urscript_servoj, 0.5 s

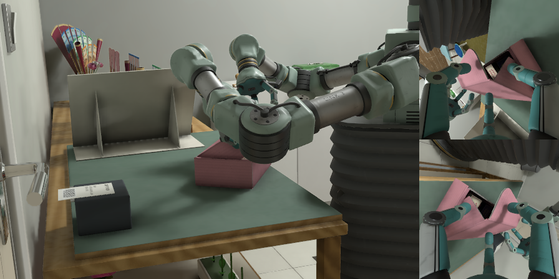R joints 69 26 -49 98 -113 118 110, 440 -21 162, -31 58 -75, -10 77 63, 75, tips 0 -45 147, 40 23 147, -40 23 146. L joints 69 44 -49 98 -107 123 93, 439 158 161, -31 -58 -75, 9 77 -63, 75, tips 0 46 146, 39 -23 146, -39 -23 146. Torso joints 241. Base. Camera 90 1405 439, 32 -92 -23, -95 -32 -4
servoj([1.2035, 0.4464, -0.8595, 1.7095, -1.9788, 2.0582, 1.9171]) # right
rq_move(120) # right
set_thumb([0.000, -0.045, 0.147]) # right
set_index([0.040, 0.023, 0.147]) # right
set_middle([-0.040, 0.023, 0.146]) # right
servoj([1.1965, 0.7615, -0.8524, 1.7049, -1.8661, 2.1534, 1.6292]) # left
rq_move(121) # left
set_thumb([0.000, 0.046, 0.146]) # left
set_index([0.039, -0.023, 0.146]) # left
set_middle([-0.039, -0.023, 0.146]) # left
set_torso([0.241])
set_base([0.000, 0.000, 0.0000])

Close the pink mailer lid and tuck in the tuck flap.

servoj([1.2734, 0.3743, -0.9396, 1.6717, -2.0336, 2.0930, 1.9845]) # right
rq_move(119) # right
set_thumb([0.000, -0.046, 0.147]) # right
servoj([1.2618, 0.6916, -0.9200, 1.7132, -1.9384, 2.1846, 1.7284]) # left
rq_move(120) # left
set_thumb([0.000, 0.046, 0.147]) # left
set_base([0.000, 0.000, -0.0001])
